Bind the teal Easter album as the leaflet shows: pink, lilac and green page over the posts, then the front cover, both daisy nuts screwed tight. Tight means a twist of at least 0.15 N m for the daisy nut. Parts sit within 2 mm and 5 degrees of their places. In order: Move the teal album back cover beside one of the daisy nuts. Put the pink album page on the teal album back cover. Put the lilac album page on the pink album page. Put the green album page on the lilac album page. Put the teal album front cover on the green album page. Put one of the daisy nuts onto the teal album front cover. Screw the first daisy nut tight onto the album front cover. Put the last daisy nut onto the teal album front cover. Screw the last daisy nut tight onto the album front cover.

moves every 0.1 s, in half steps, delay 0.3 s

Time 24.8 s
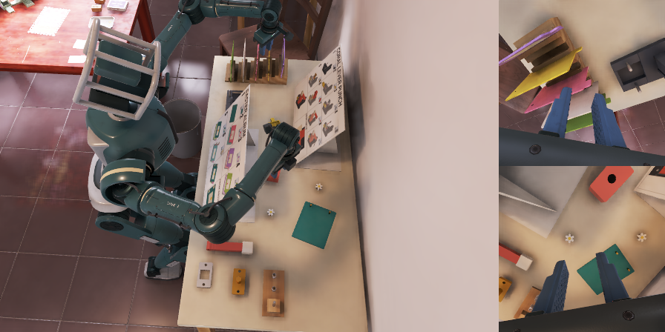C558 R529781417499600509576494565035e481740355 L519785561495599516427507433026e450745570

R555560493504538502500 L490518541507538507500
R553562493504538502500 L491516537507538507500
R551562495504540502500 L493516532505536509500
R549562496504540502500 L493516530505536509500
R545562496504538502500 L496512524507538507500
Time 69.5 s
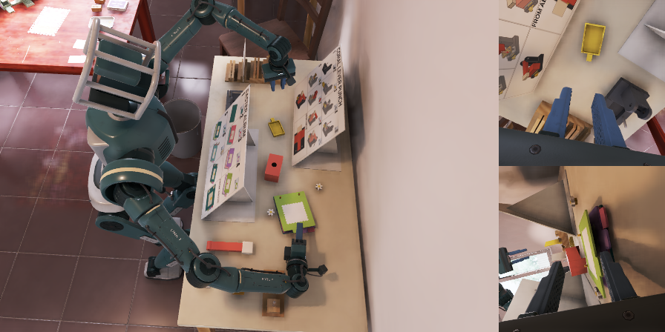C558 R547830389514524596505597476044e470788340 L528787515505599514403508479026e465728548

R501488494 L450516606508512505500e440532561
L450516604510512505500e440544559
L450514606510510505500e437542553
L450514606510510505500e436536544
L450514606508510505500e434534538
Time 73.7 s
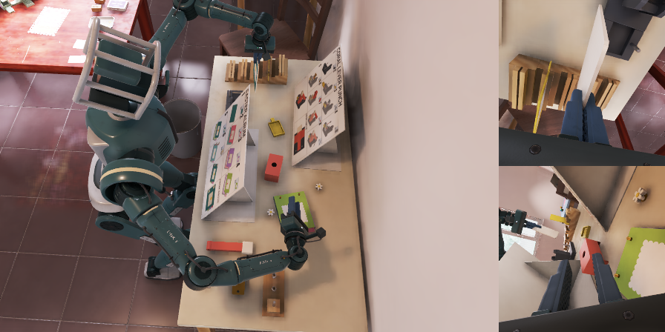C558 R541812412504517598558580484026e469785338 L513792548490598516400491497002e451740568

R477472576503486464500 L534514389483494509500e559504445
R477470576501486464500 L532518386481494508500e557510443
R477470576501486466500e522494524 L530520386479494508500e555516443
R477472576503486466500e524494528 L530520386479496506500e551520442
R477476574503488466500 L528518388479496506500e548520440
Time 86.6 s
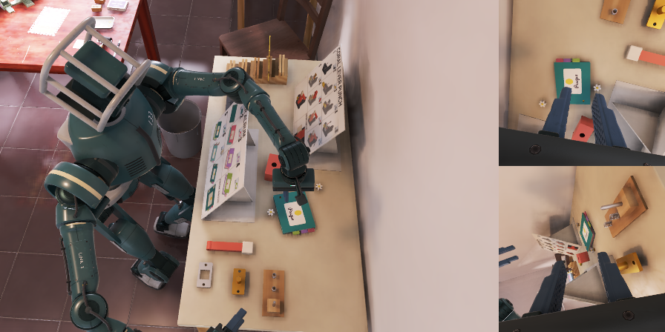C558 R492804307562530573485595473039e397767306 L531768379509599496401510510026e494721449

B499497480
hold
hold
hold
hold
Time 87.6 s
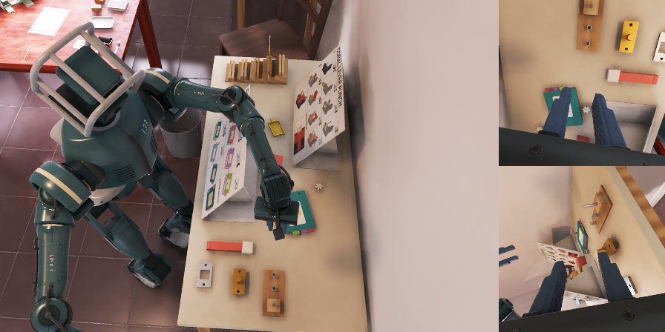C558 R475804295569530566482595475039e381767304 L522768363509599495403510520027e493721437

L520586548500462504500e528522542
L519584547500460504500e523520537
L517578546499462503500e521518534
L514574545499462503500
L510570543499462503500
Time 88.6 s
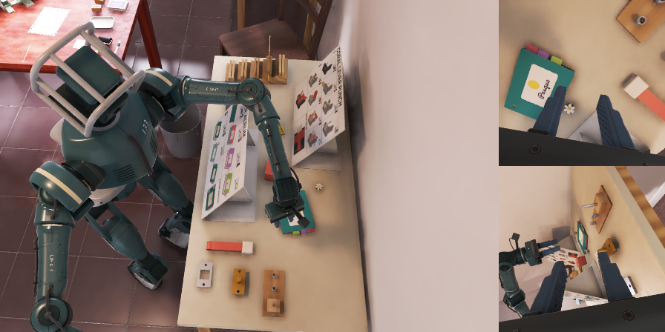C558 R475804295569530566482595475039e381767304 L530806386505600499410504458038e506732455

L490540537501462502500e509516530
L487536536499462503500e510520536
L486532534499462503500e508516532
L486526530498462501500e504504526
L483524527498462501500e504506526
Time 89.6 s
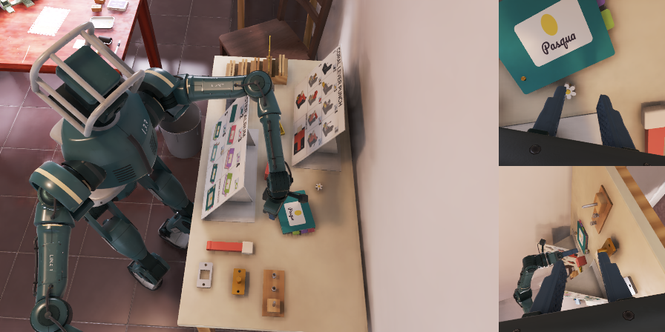C558 R475804295569530566482595475039e381767304 L525825403501600501458501409038e510738470

L494512509500468500500
L495508503498476501500
L498506501499486503500
hold
L500500500
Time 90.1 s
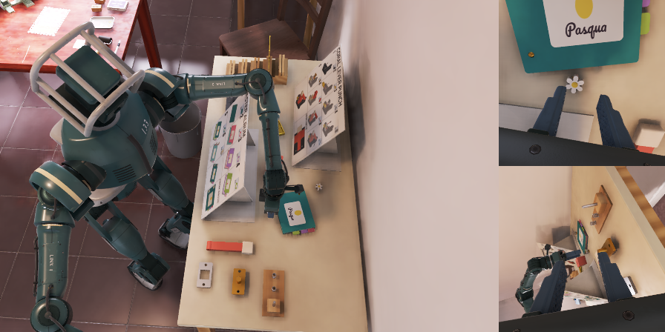C558 R475804295569530566482595475039e381767304 L522828407501600500489500401038e511740473

hold
L501502502
L501520509501502497500
L503540517501506497496e505534511
L502550515
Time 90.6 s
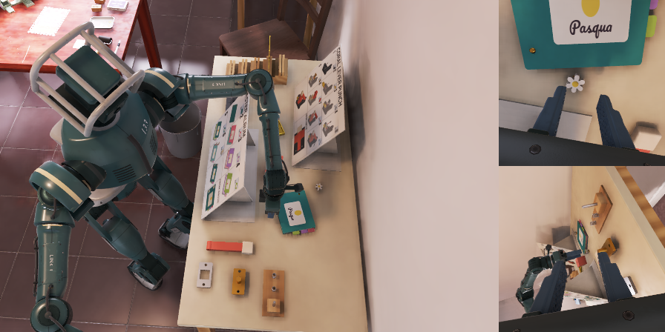C558 R475804295569530566482595475039e381767304 L522829407500600500493500400038e511740473

L501548506
L500528500
hold
L502500499
hold
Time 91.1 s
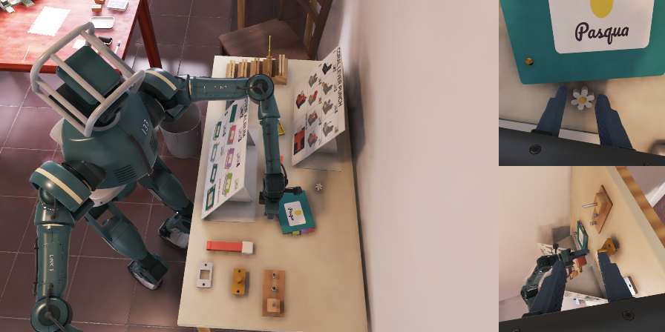C558 R475804295569530566482595475039e381767304 L523839409501600500490500400034e512747475

L500500500500500500466
hold
hold
hold
hold
hold
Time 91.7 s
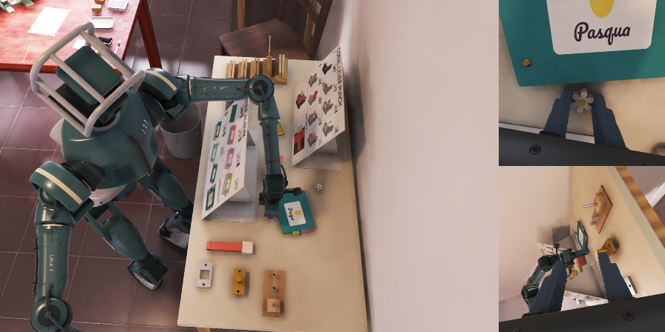C558 R475804295569530566482595475039e381767304 L523839409501600500490500400024e512748474

R514504522492498498478 L500480500
R529508548482496494461 L507458503500496500500
R544510572475494490500 L529450517499484503500
R550512582472492489500 L553458536499474503500
R556512588469490488500 L570470549501468502500e497488533
R559512588469492488500 L573484554501468502500e496492528
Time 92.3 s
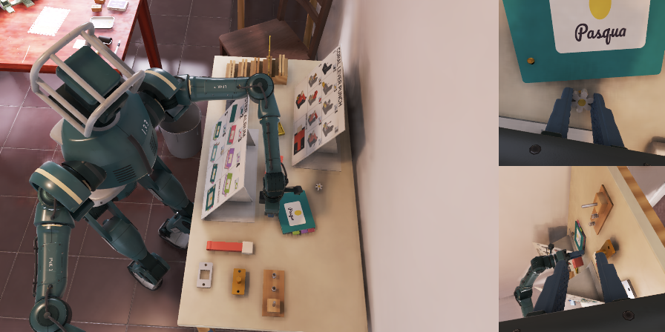C558 R478805300569533565484594469029e381767304 L523835409501600500491500400023e511746476

R559514588472492489500 L573496558500468500500
R558514587472492489500 L569504559500470500500
R558514587472492489500 L558508549501476497500
R558514587475492490500e553488514 L545508536501478497500
R558516587478494490500 L526506519501454497500
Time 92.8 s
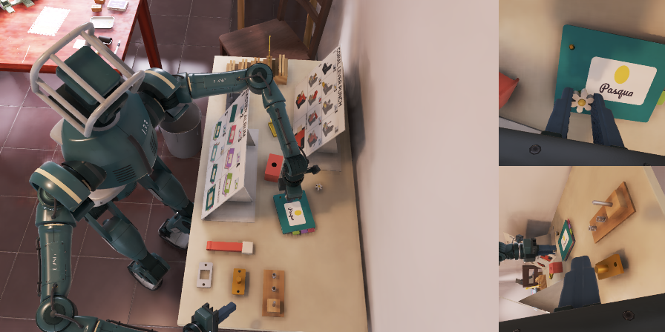C558 R493809322567543560496583444000e386766305 L540828421499600500518500402023e511744484

R558516587478494490500 L509502506500424500500
R558518587478494490500 L500500500500406500500
R558520587478494490500 L499500498500404500500
R557522585480494491500 L499500498500406500500
R555522586481494493500 L500500500500406500500
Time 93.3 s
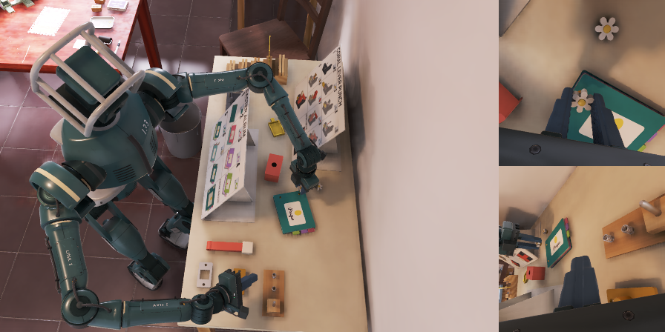C558 R510813344568550554508568427000e401764309 L550830429500600500555500416023e511746486

R555524586483494492500 L500500500500404500500
R555526586483494492500 L500500500499410498500
R552530585483494492500 L500500500499442498500
R552530585485494491500 L500500500500478500500
R551534586487496490500
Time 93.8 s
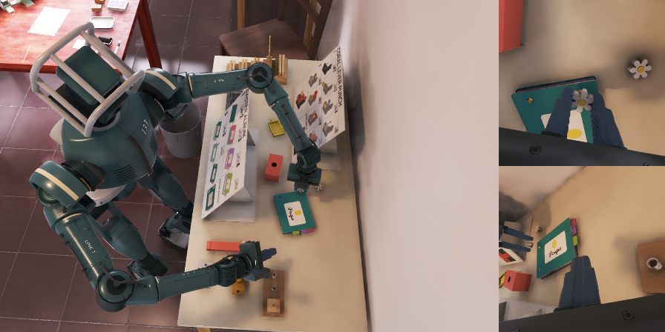C558 R525818367568554549517553417000e420762320 L550830429500600500599500488023e511746486

R549538583487496490500
R539538568489498490500
R529534548494500490500
R515522524
hold
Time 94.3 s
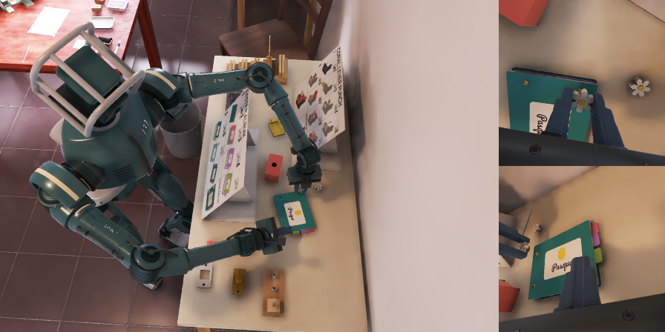C558 R540827389570555545526539412000e437766340 L550830428500600500599500513023e511746486

hold
hold
R502506499 L498510497
R502512499 L496520493
R502516499 L496520493
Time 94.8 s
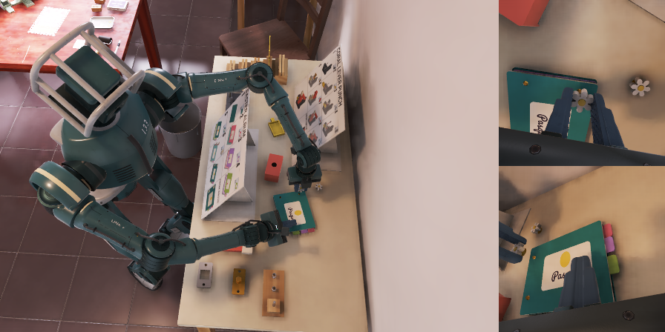C558 R544831395573553543527535411000e440770347 L550830428500600500599500513023e511746486

R500514500 L498514497
R500514500 L500510500e500496496
R502514499 L500510500
L502506499
hold
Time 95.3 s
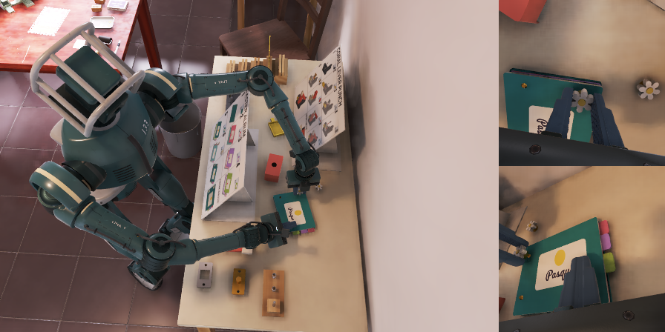C558 R544835395573553543527535411000e439774349 L549834428500600500599500513023e511747484

hold
hold
hold
hold
hold
L503498501
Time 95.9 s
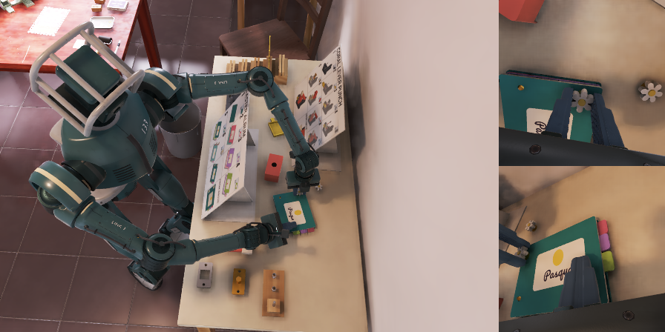C558 R544835395573553543528535411000e439776349 L549835427500600500599500513023e511748484

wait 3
L500500500500544500500
L500500500500588500500
L501500502500608500500
L501500502500610500500e499502506
L501500502500612500500
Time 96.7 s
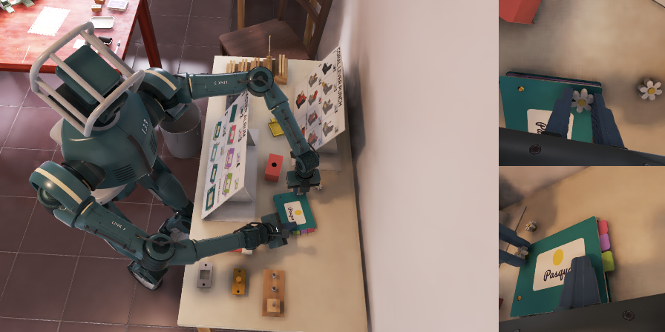C558 R544835395573553543528535411000e439776349 L550835427500600500600500502023e511748484

L500500500500610500500
L500500500500610500500e499502503
L500500500500610500500
L500500500500612500500
L500500500500612500500
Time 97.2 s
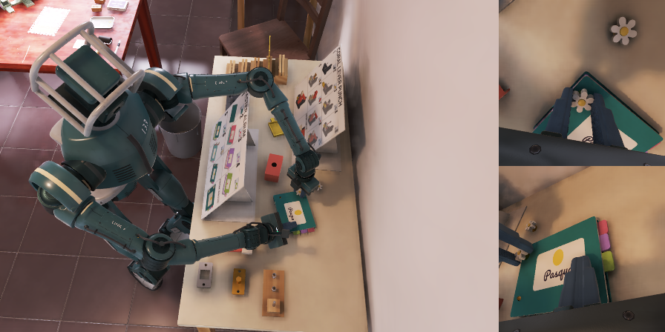C558 R544835395573553543528535411000e439776349 L550835427500600500557500418023e511750485

L500500500500610500500e499506503
L500500500500610500500
L500500500500610500500e500502500
L500500500500612500500
L500500500502612499500
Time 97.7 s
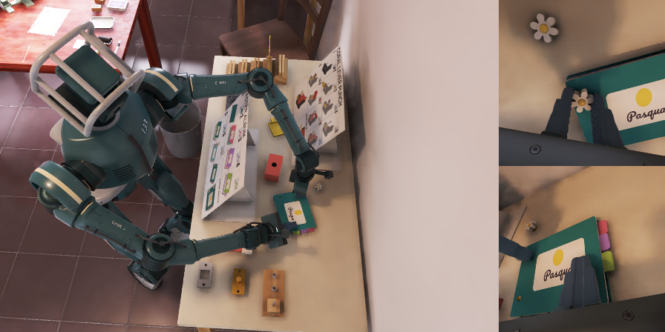C558 R544835395573553543528535411000e439776349 L550835427500600500452500412023e511752486

L501500502500610500500e501504502
L501502502500610500500
L503502501502610499500
L500502500500612500500e502498499
L500502500500612500500
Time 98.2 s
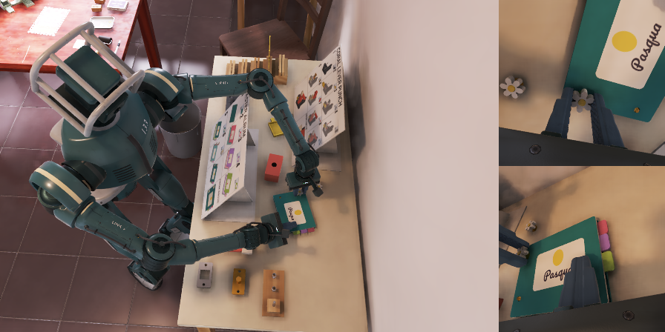C558 R544835395573553543528535411000e439776349 L550835427500600500400500493023e511753487

L500502500502612499500
L500502500500610500500
L501502502500610500500e499502503
L501502502500612500500
L500502500500612500500
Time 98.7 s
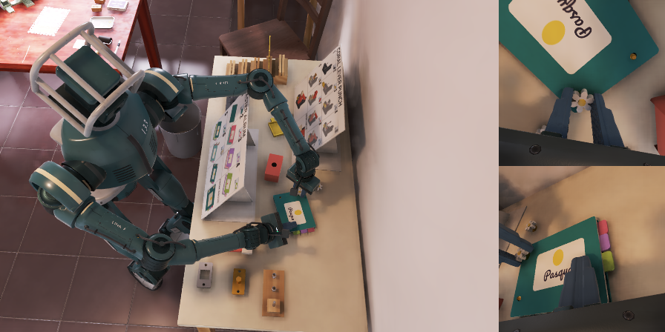C558 R544835395573553543528535411000e439776349 L550835427500600500433500574023e511754487

L500502500500610500500e499504503
L500502500500610500500
L500502500500604500500e500500500
L501502502500566500500
L501502502500526500500
